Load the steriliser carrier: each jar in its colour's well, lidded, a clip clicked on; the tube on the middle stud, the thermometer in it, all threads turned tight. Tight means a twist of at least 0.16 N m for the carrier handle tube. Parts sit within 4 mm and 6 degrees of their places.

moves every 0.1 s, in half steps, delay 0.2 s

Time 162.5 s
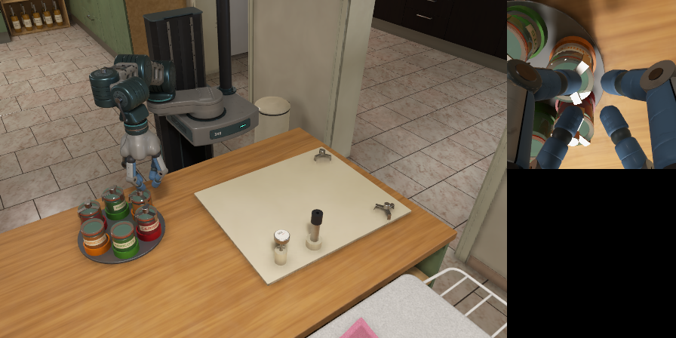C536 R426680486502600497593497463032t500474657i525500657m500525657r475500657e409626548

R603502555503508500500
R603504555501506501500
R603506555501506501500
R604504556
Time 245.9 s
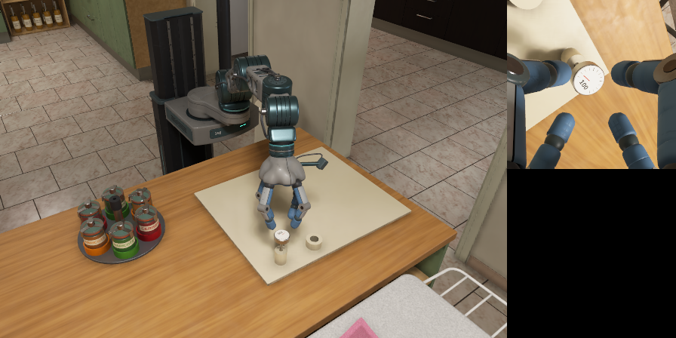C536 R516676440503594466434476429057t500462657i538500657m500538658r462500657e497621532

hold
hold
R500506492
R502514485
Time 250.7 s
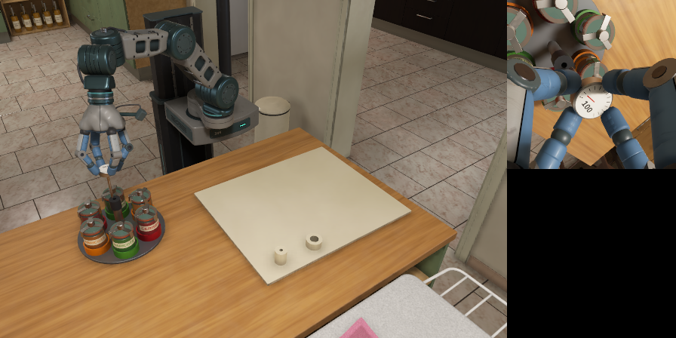C536 R406656466499594466427476436034t500474657i527500656m500527657r473500657e441602547

R499514499
R500516500501502501500
hold
hold
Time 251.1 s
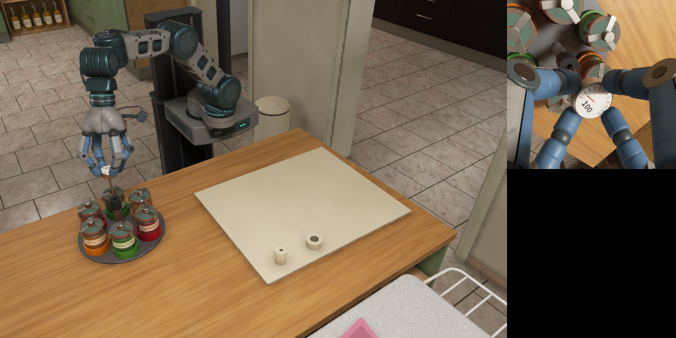C536 R406658467499594466427476436034t500474657i527500656m500527657r473500657e443602548

hold
R500514500
R501530499
R500548500
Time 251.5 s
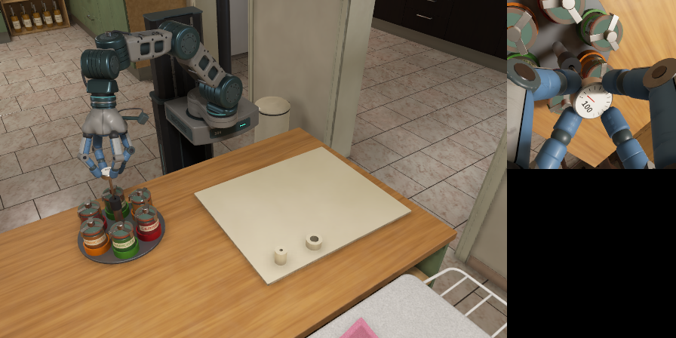C536 R406659467498594466427476437034t500474657i527500656m500527657r473500657e444603548

R499558501
R500560500500500500500
R501556501
R500542500
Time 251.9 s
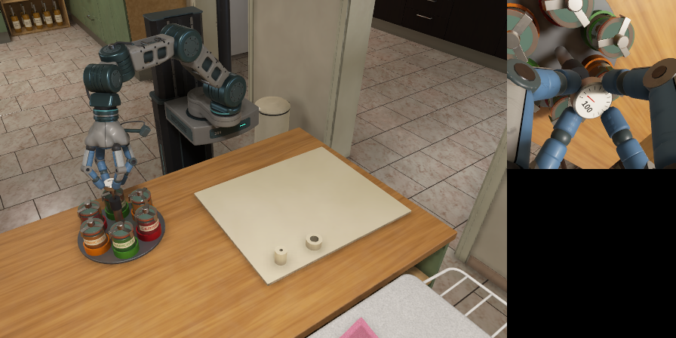C536 R406669467499594466427476436034t500474657i527500656m500527657r473500657e446605548

R501528501t500506498i490500496m500490497r510500496
R501512499t500502499i497500499m500497499r504500499
Rt500499500i501500500m500501500r499500500
Rt500497500i503500500m500503500r497500500
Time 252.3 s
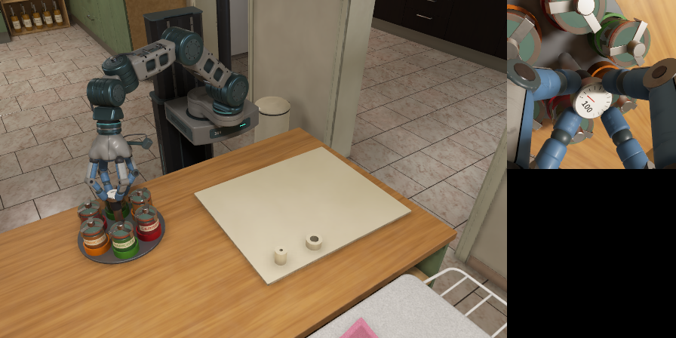C536 R406677467499594466427476436035t500474657i527500656m500527657r473500657e446607547

Rt500495500i505500500m500505500r495500500
Rt500491500i509500500m500509500r491500500
Rm500507500
Ri505500500
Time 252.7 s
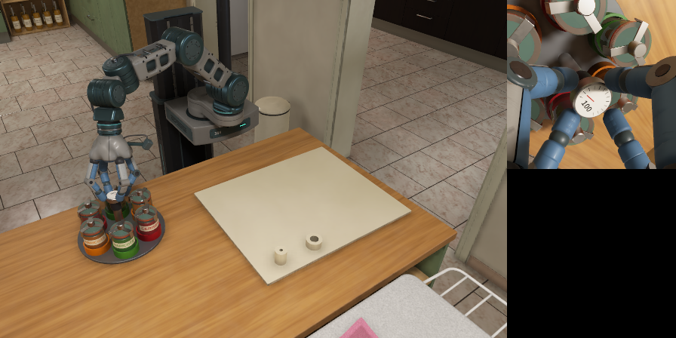C536 R406677467498594466427476436043t500469657i531500657m500531657r469500657e447607547

Rt500498501i502500501
Ri501500501
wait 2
R500484503
R501468507501500499500t500494500i506500500m500506500r494500500
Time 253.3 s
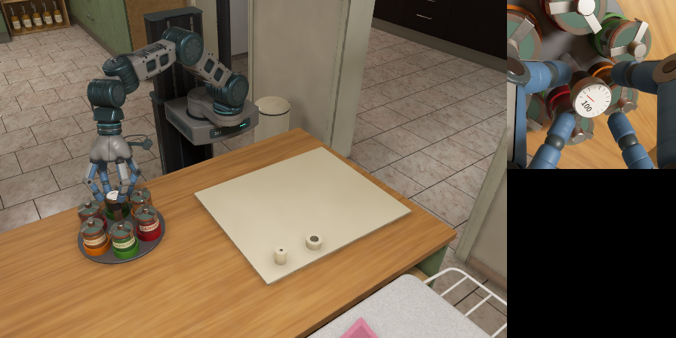C536 R406677467498594466427476436056t500463658i537500657m500537657r463500657e447607547

R507454529513500499500t500483500i517500500m500517500r483500500
R515452554524498499500
R520458577531498498500r489500500
R521468590534500498500m500505500
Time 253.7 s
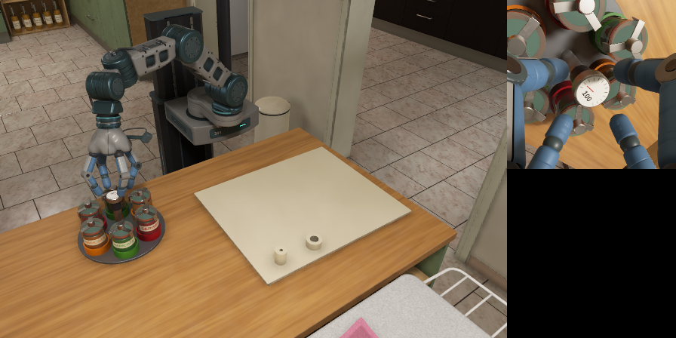C536 R406672470499595469426478436069t500455658i543500658m500543657r457500657e447605548

R521478587533500500500
R520484577530500500500e534508510
R517492566523500498500e532518508
R514502553e528512515
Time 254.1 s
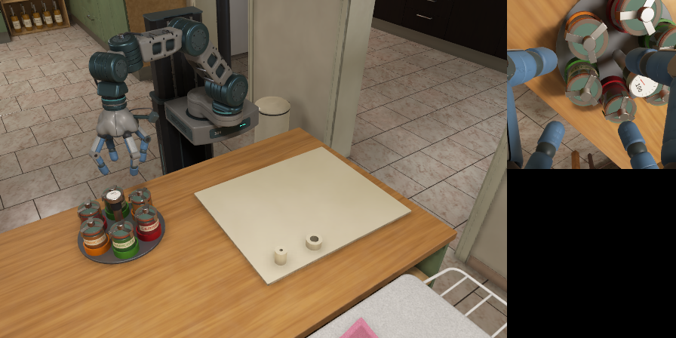C536 R410665485499599487427491432089t500446658i554500658m500554657r446500657e452601552

R510506534e521500516
R504506516e512500508
Re504500499
hold
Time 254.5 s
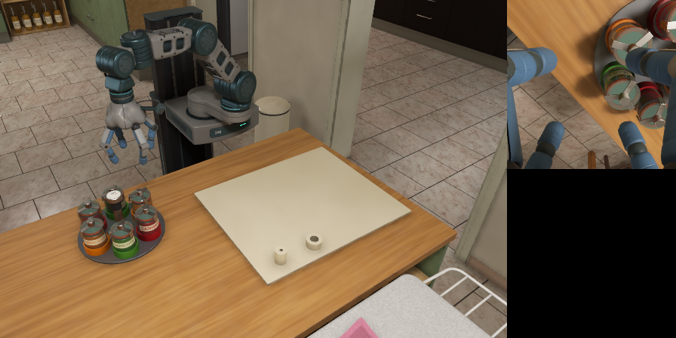C536 R413664498500600499427500432089t500446658i554500658m500554657r446500657e457602556

hold
hold
hold
hold
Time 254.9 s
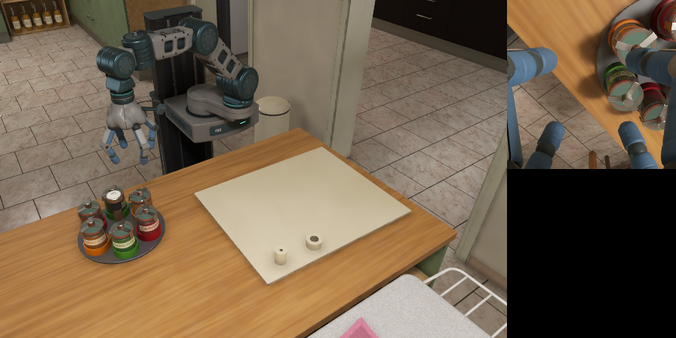C536 R413665499500600500427500432089t500446658i554500658m500554657r446500657e457602556

hold
hold
hold
hold
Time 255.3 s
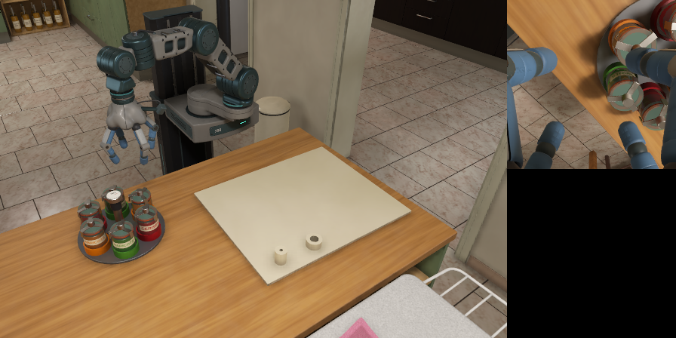C536 R413665499500600500427500432089t500446658i554500658m500554657r446500657e457602556

hold
hold
hold
hold
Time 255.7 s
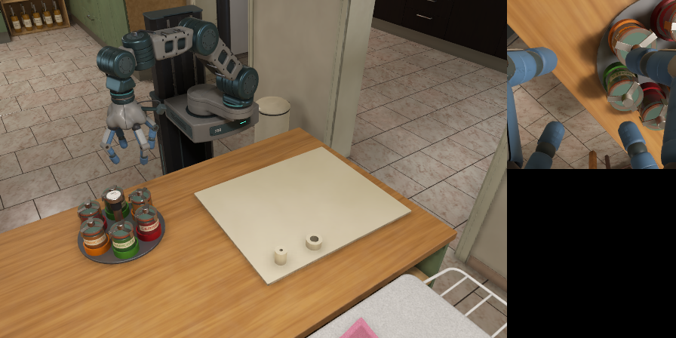C536 R413665498500600500427500432089t500446658i554500658m500554657r446500657e457602556

done
